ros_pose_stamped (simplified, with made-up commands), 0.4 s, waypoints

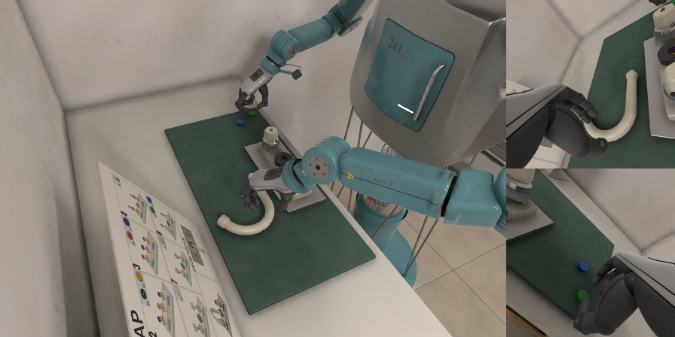R 339 -336 827, 1 -1 -100, 100 -1 1, 17, tips 17 24 107, 17 69 108, 6 43 74. L 501 76 884, 0 0 -100, -67 75 0, 37, tips 15 -20 124, 24 -73 125, 6 -72 125. Base. Camera 754 497 1480, -33 -64 -70, -90 43 3
right_pose: {position: {x: 0.3386, y: -0.3362, z: 0.8269}, orientation: {x: 0.711, y: 0.703, z: 0.001, w: 0.004}}
right_gripper: {position: 0.0170}
right_thumb: {thumb_x: 0.0170, thumb_y: 0.0243, thumb_z: 0.1069}
right_index: {index_x: 0.0171, index_y: 0.0691, index_z: 0.1078}
right_middle: {middle_x: 0.0065, middle_y: 0.0434, middle_z: 0.0742}
left_pose: {position: {x: 0.5009, y: 0.0764, z: 0.8837}, orientation: {x: -0.356, y: 0.934, z: 0.000, w: 0.002}}
left_gripper: {position: 0.0372}
left_thumb: {thumb_x: 0.0153, thumb_y: -0.0203, thumb_z: 0.1243}
left_index: {index_x: 0.0236, index_y: -0.0725, index_z: 0.1255}
left_middle: {middle_x: 0.0061, middle_y: -0.0724, middle_z: 0.1250}
base: {forward: 0.0000, left: 0.0000, turn_left: 0.000}

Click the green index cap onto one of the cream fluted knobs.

right_pose: {position: {x: 0.3390, y: -0.3359, z: 0.8269}, orientation: {x: 0.711, y: 0.703, z: 0.000, w: 0.004}}
right_gripper: {position: 0.0174}
right_thumb: {thumb_x: 0.0170, thumb_y: 0.0238, thumb_z: 0.1072}
right_index: {index_x: 0.0170, index_y: 0.0697, index_z: 0.1081}
right_middle: {middle_x: 0.0064, middle_y: 0.0435, middle_z: 0.0747}
left_pose: {position: {x: 0.5004, y: 0.0735, z: 0.8577}, orientation: {x: -0.224, y: 0.975, z: -0.001, w: 0.001}}
left_gripper: {position: 0.0352}
left_thumb: {thumb_x: 0.0153, thumb_y: -0.0215, thumb_z: 0.1245}
left_index: {index_x: 0.0236, index_y: -0.0720, index_z: 0.1253}
left_middle: {middle_x: 0.0063, middle_y: -0.0728, middle_z: 0.1255}
base: {forward: 0.0001, left: -0.0001, turn_left: 0.000}
